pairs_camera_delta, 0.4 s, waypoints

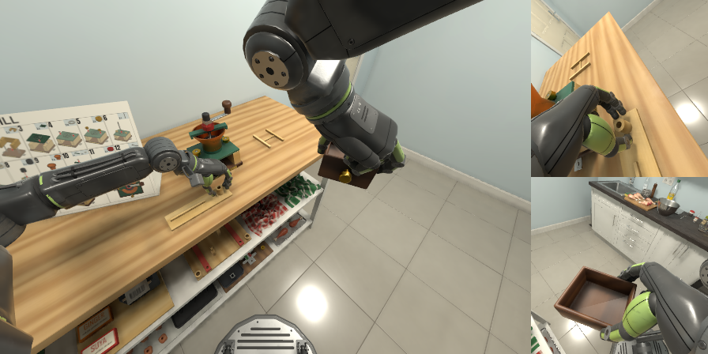R 150 -37 328, 15 36 92, 92 30 -27, 84, tips 15 -2 124, 24 96 125, 6 97 125, -10 43 56, -22 42 51. L -152 39 612, 0 70 72, -70 51 -50, 34, tips 15 -23 124, 24 -71 125, 6 -72 125, -10 -40 65, -21 -39 59. Base. Head 0 46. Camera 499, 0 -70 -72

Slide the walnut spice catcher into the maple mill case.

R: position x=-29 y=+3 z=+31 rotation rx=+0.1 ry=-5.4 rz=-5.6 grip=-15 thumb thumb_x=+2 thumb_y=+23 thumb_z=+0 index index_x=-1 index_y=-13 index_z=+1 middle middle_x=+0 middle_y=-11 middle_z=+0 ring ring_x=+0 ring_y=+0 ring_z=+0 little little_x=+1 little_y=+0 little_z=+0 | L: position x=-11 y=-19 z=-33 rotation rx=+0.0 ry=-0.5 rz=-0.5 grip=+1 thumb thumb_x=+0 thumb_y=+0 thumb_z=+0 index index_x=+0 index_y=+0 index_z=+0 middle middle_x=+0 middle_y=-1 middle_z=+0 ring ring_x=+0 ring_y=+0 ring_z=+0 little little_x=+1 little_y=+0 little_z=+0 | base forward=+0 left=+0 turn_left=+0.0 | head pan=+0.1 tilt=+0.0
